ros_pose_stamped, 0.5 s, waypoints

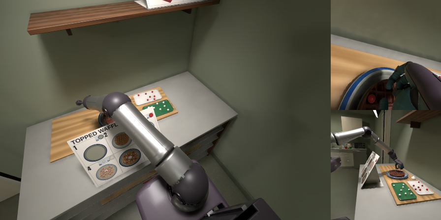R 760 175 61, 0 0 -100, 84 -54 0, 9, tips 18 30 107, 18 64 108, 7 44 74, -10 40 65, -21 39 59. Base. Camera 11 118 808, 56 -32 -76, -49 -87 0
pose: {position: {x: 0.7600, y: 0.1751, z: 0.0610}, orientation: {x: 0.878, y: 0.478, z: 0.002, w: 0.001}}
gripper: {position: 0.0093}
thumb: {thumb_x: 0.0175, thumb_y: 0.0297, thumb_z: 0.1067}
index: {index_x: 0.0176, index_y: 0.0644, index_z: 0.1080}
middle: {middle_x: 0.0067, middle_y: 0.0436, middle_z: 0.0738}
ring: {ring_x: -0.0096, ring_y: 0.0399, ring_z: 0.0653}
little: {little_x: -0.0212, little_y: 0.0386, little_z: 0.0588}
base: {forward: 0.0000, left: 0.0000, turn_left: 0.000}

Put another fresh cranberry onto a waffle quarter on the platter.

pose: {position: {x: 0.8185, y: -0.0232, z: 0.0694}, orientation: {x: 0.877, y: 0.478, z: 0.026, w: 0.053}}
thumb: {thumb_x: 0.0175, thumb_y: 0.0299, thumb_z: 0.1069}
index: {index_x: 0.0175, index_y: 0.0644, index_z: 0.1080}
middle: {middle_x: 0.0067, middle_y: 0.0436, middle_z: 0.0740}
ring: {ring_x: -0.0095, ring_y: 0.0399, ring_z: 0.0662}
little: {little_x: -0.0212, little_y: 0.0387, little_z: 0.0592}
base: {forward: 0.0000, left: 0.0002, turn_left: 0.000}
